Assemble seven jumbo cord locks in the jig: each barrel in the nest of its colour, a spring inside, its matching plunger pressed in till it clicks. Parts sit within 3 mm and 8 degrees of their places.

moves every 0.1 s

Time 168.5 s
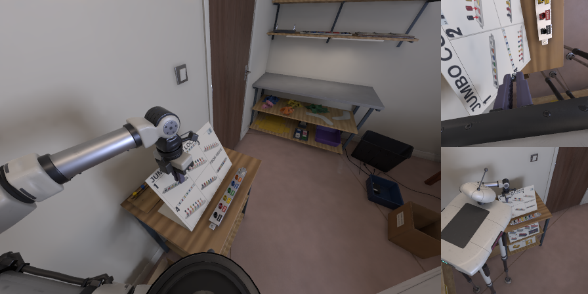C541 R464607328501600500588499452008e408548258

R534542494
R532543495
R532544495
R531544494
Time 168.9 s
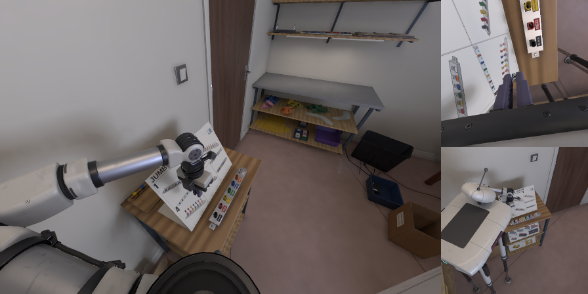C541 R479627325501600499588499452008e409553269

R530544494
R529545495
R526544496
R521542497501500501500
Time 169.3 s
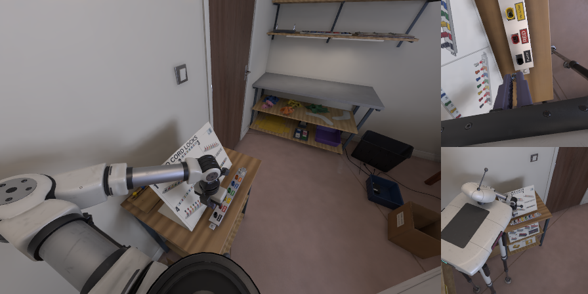C541 R491646323502600499588498452008e412561283

R513535498
R506527498500500500500
R501515499
hold
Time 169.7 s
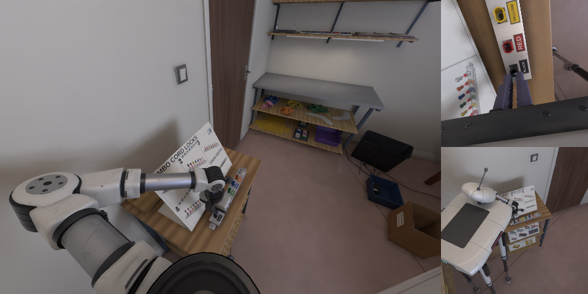C541 R494655322501600499588499452008e414567290

R500500500
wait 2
R500501500
R500503501
R500504501
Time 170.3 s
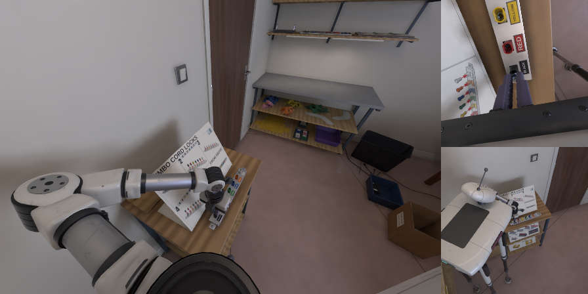C541 R494656322501600500588499452008e414568290

R500505500
R500506499
R500505500
R500503500
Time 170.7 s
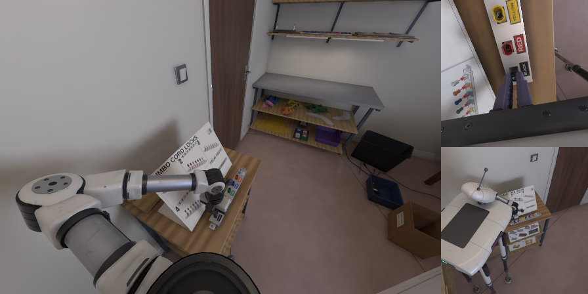C541 R494658322501600500588499452008e414569291

hold
hold
R500500500500500500519
hold
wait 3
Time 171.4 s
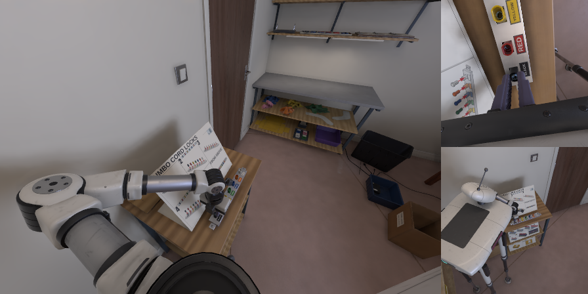C541 R494658322501600500588499452019e414569291

hold
hold
hold
R500489500
R499477500e498489493
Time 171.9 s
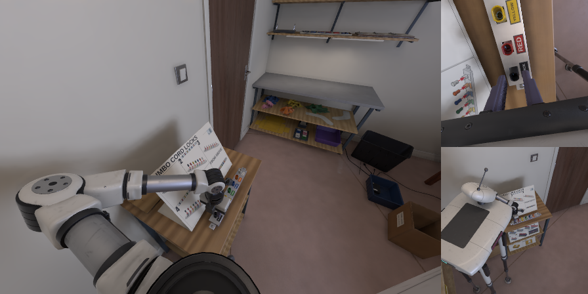C541 R494657322501600500588499452027e414568290

R494466502
R489459505
R484454508500503500500
R480453510499508500500
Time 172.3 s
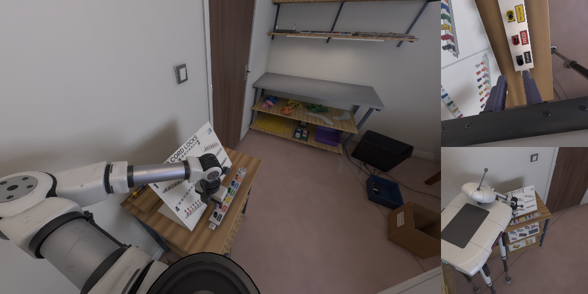C541 R490643324501600500587499451027e412559283

R477453512498513501500
R476453513498516501500
R475454513498517501500
R474454513498518501500e497492485
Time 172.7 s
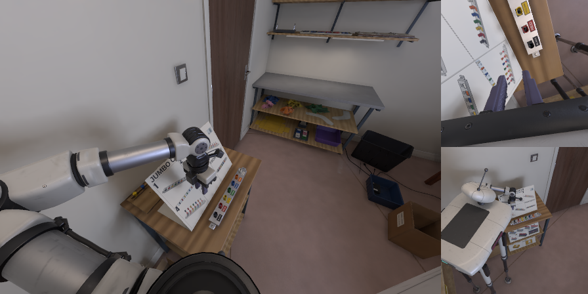C541 R479621330499600498574499433027e411550274

R472456514499518501500
R469459515499518501500
R465464518499518502500
R462468520499518502500
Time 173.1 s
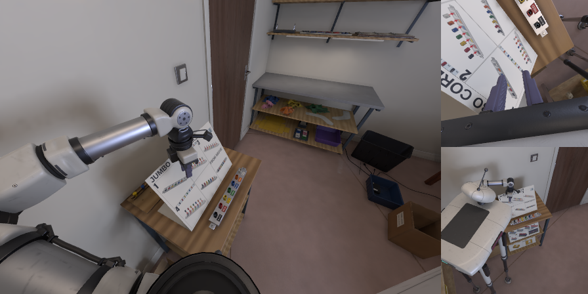C541 R467603336497600498555500416027e411548269

R458475522499518502500
R456481523499518502500
R454488524499518502500
R453494525499518503500
